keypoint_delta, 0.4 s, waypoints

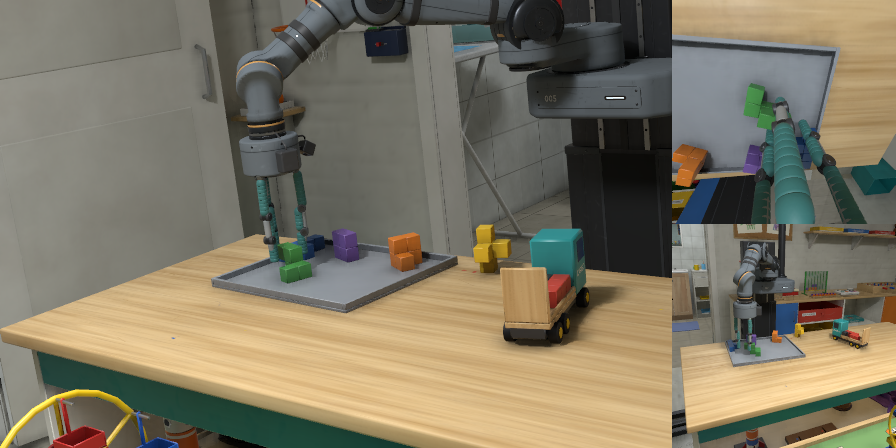R -152 485 1879, 0 100 1, -100 0 -1, 49. Base. Camera 533, -3 23 97, 99 12 0

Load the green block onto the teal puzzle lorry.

R501501500473499500525499501
